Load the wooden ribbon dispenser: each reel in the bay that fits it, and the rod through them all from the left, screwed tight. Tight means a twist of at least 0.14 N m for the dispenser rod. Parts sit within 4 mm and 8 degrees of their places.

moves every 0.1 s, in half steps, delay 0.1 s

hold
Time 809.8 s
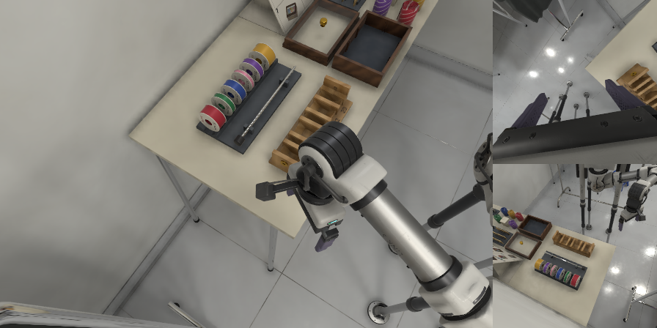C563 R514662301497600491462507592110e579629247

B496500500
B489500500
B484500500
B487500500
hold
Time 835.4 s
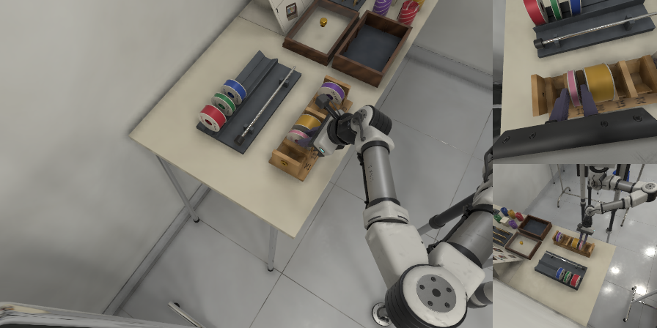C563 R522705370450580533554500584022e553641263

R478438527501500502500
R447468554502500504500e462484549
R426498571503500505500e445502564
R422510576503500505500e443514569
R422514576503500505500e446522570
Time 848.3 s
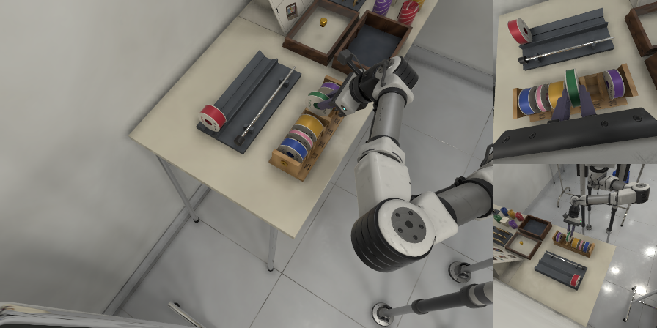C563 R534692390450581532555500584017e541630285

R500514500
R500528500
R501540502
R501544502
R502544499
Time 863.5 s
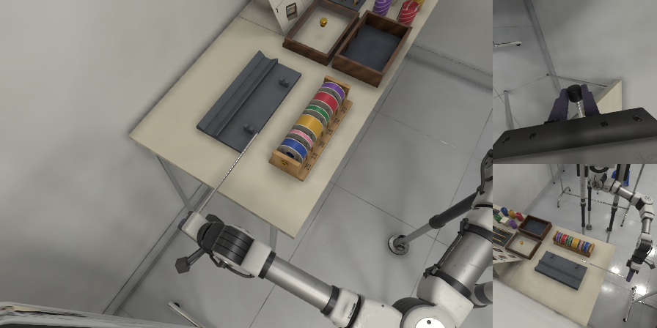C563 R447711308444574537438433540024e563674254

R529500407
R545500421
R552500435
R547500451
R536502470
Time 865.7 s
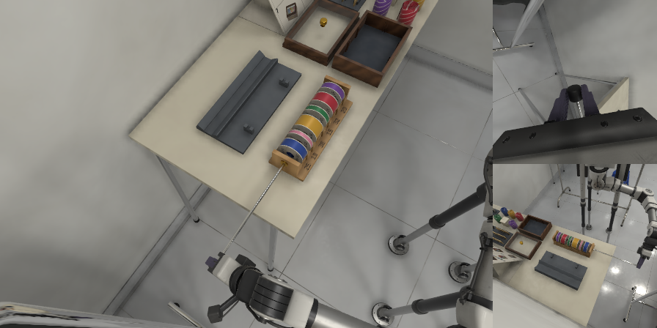C563 R465711289445574538438433540024e583678243

hold
R509498513
R520498530500500500500
R535500556
R549500574
R555500586
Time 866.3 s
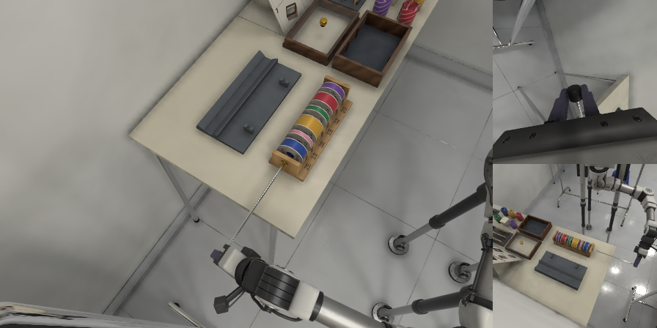C563 R467711293445574537438433540024e585678242

R558500587
R558500587
R558500587
R558500587
R559500589
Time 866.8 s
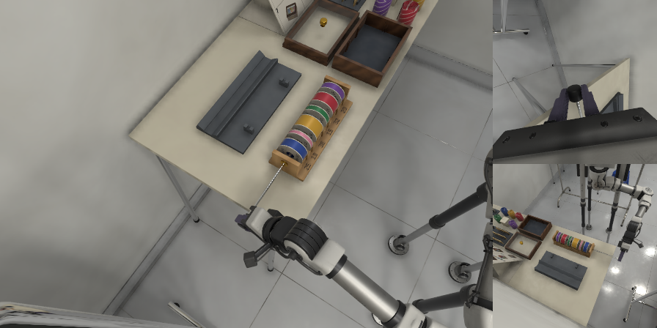C563 R483711316444574537438433540024e587679242

R558500587
R555500582e477506512
R544500565
R529500544
R514500522
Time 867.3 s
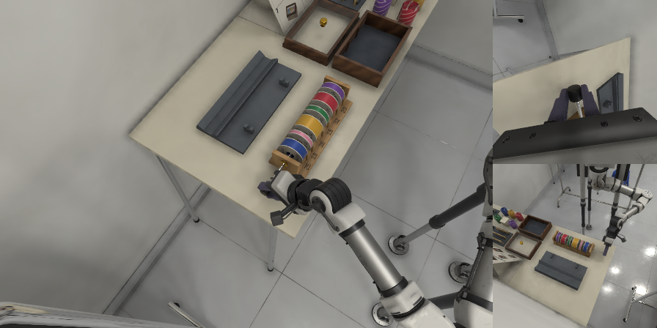C563 R496711337444574537438433541024e583681244

R505500509
hold
hold
R506500508
R516502519
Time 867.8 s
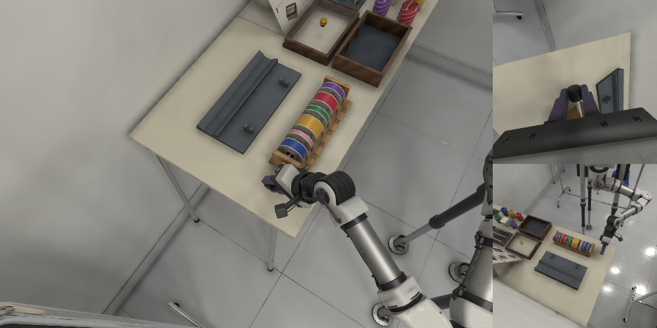C563 R498711340445574537438433541024e581682245

R523502533
R526500538
R523500536
R518502527
R513502520
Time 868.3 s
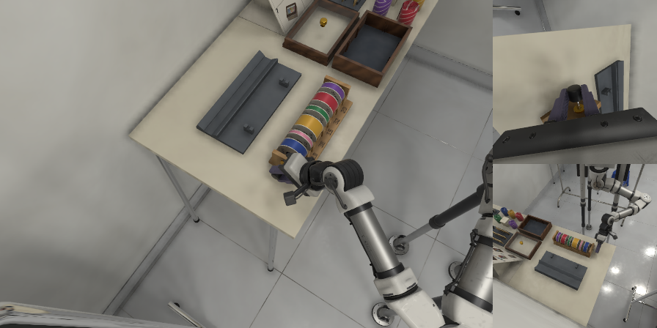C563 R503711348444574537438433540024e578684248

R511502517
R508502512
hold
hold
hold
R503502505
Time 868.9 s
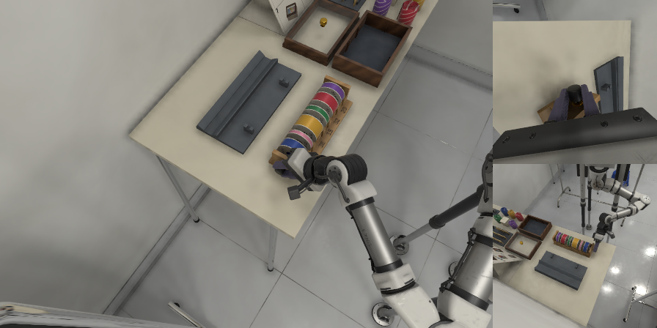C563 R505711351444574537438433540024e576685249

R505502511
R505502511
R503502505500500500510e494492501
R503502505500502500507e496492500
hold
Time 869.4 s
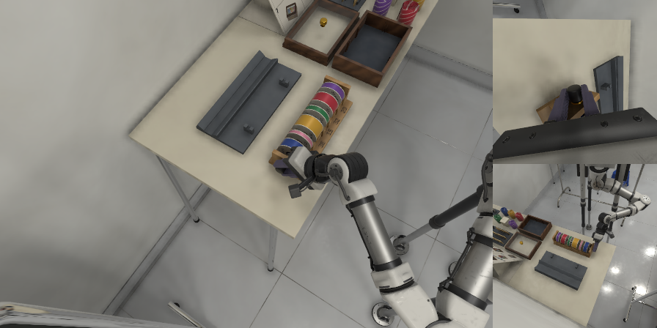C563 R506711352444574537438433540024e575685249

hold
R499500498499500498500
R499502498494498492500
R499502498487498484500
R499500498479500468500
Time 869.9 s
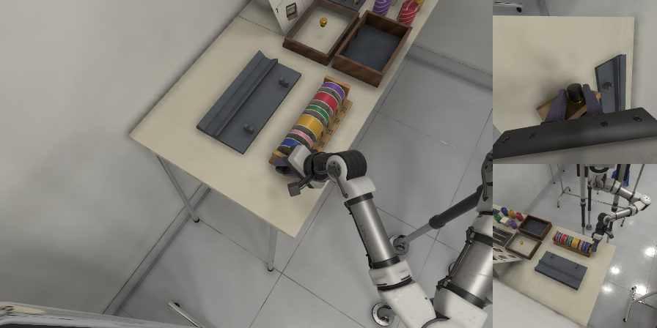C563 R506712352446576536436435542031e574683250

R500498496470500455500
R500496496465500448500
R501496497466500450500
R502494499474500462500
R500496500482500473500
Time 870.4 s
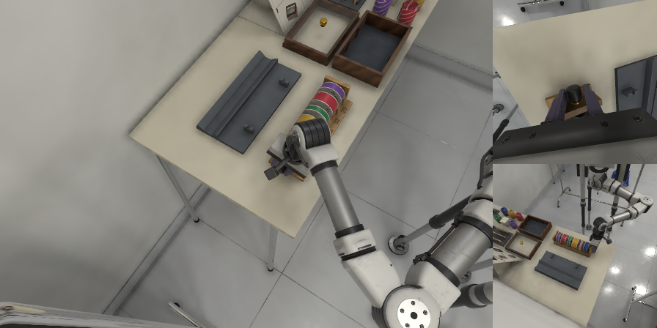C563 R506711351478596515419474553031e554667261

R496496502488500481500
R491500505491500487500
R491520505
R491540505
R489556505501498502500
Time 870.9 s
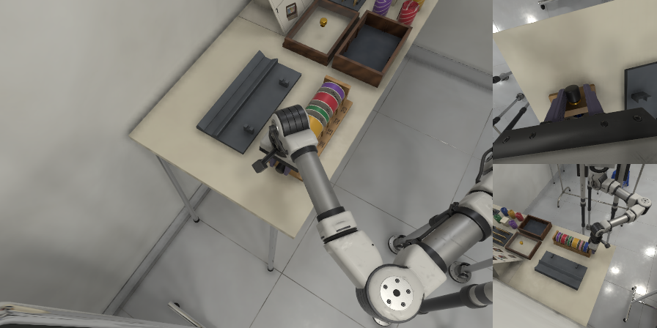C563 R506713352495600504417494555033e547663269

R491556505
R501538497
R510514493
R513484491
R508460494
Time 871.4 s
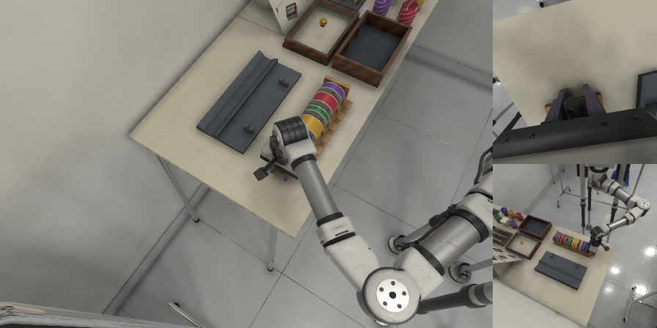C563 R506721351494600504416493554031e548667268

R504446495
R504448498
R496464505
R485488510
R485518510
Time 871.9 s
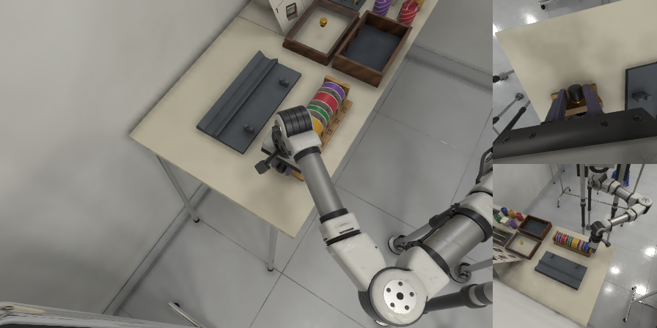C563 R506710351494600504416493554031e548662267

R489542505
R491554505
R491554505
R501538497
R509514491
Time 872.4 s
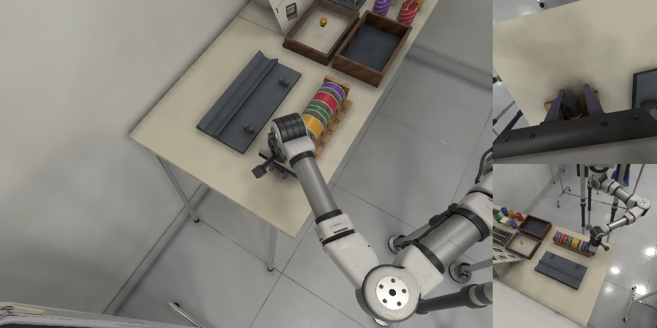C563 R505719352495600504416494554033e547666269

R513484491
R508460494
R505448497
R504448498
R496464505
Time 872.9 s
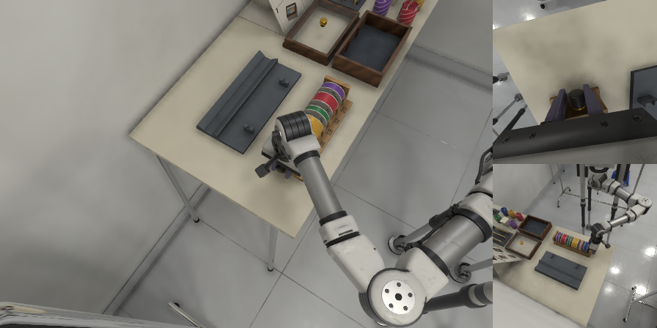C563 R507714351494600504416493554032e548663267

R485486510
R485518510e491516513
R490542507
R489556505
R491554505
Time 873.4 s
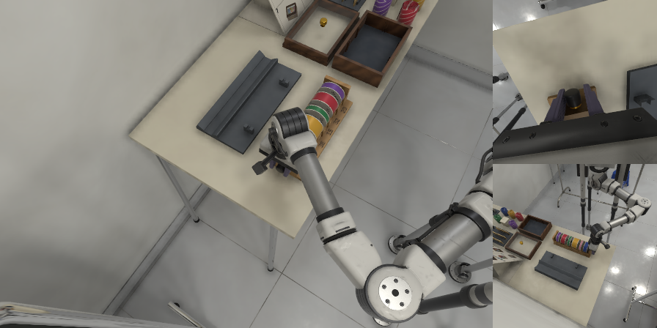C563 R506715352495600503416494554033e547664269

R501538497
R510514493
R513486491
R508460494
R504446495
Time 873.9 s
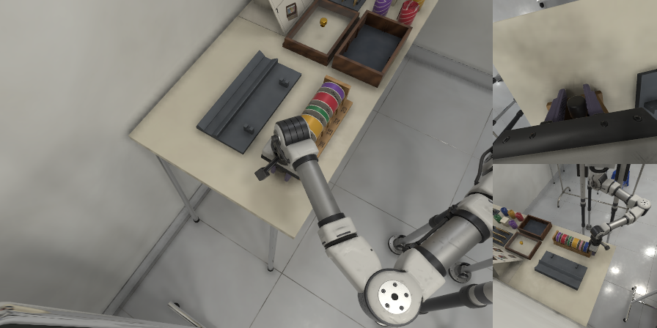C563 R507719351494600504416493554032e548667267

R504446498
R496464505
R485488510
R485520510
R489542505
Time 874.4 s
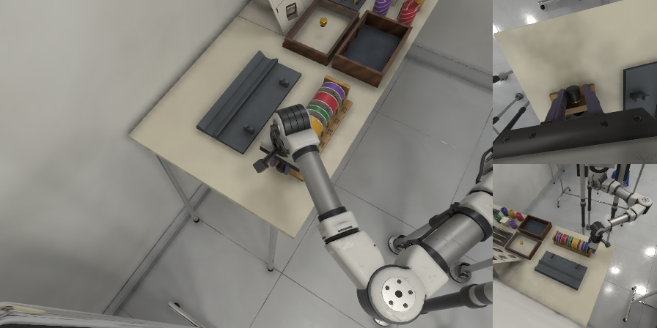C563 R506711352495600504416493554033e547661268

R489556505
R491554505
R501538497
R512514492
R513484491
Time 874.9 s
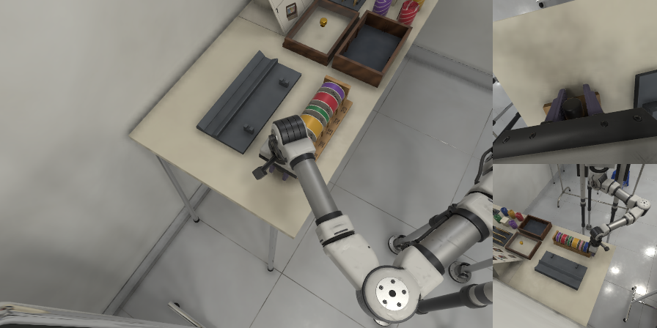C563 R505721352494600504416493554031e547666268

R508460494
R504446495
R504446498
R496460505
R486486512e490500512
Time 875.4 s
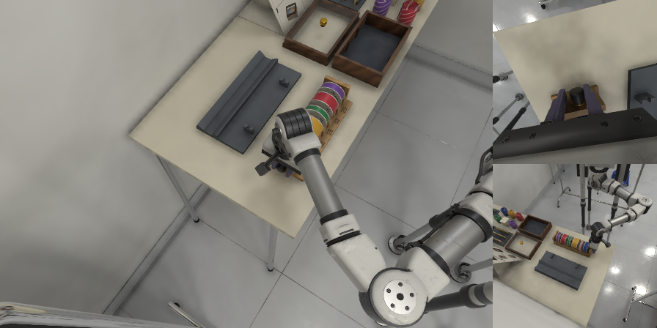C563 R507713351494600504416493554032e548662267

R485518510
R489544505
R489558505
R492560506
R502542499
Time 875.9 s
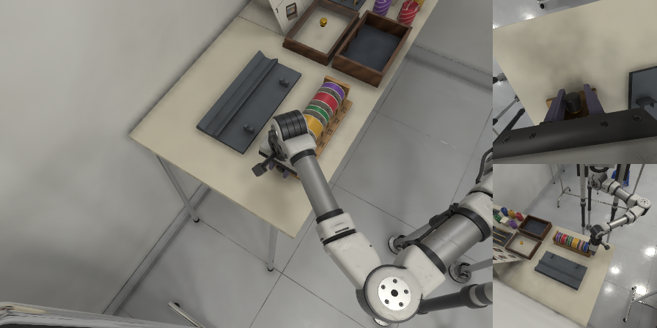C563 R505717352495600504416493554033e547665269

R510522493
R513488491
R510458493
R505446497
R504446498
